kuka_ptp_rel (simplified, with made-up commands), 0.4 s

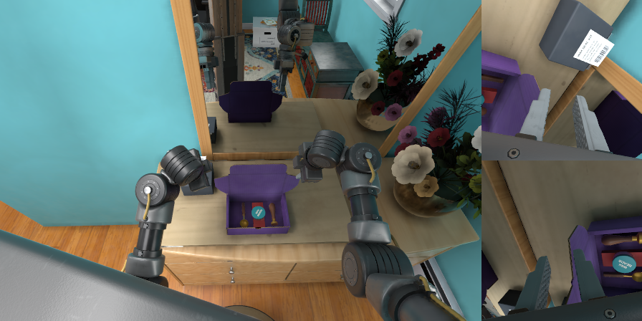R joints 34 -9 -9 74 -69 -86 -26, 607 -37 954, 32 18 -93, -89 -27 -36, 28. L joints 5 -2 8 119 -40 -94 -25, 503 259 964, 50 7 -86, 70 55 45, 28. Torso joints 894. Base. Head 16 52. Camera 122 21 1583, 59 17 -79, 28 -96 0

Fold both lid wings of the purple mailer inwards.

R: PTP_REL {A1 -0.18, A2 -0.13, A3 0.31, A4 0.30, A5 -0.29, A6 -0.24, A7 0.02}
L: PTP_REL {A1 6.05, A2 -3.97, A3 -0.66, A4 -8.14, A5 -1.62, A6 -6.78, A7 -11.95}
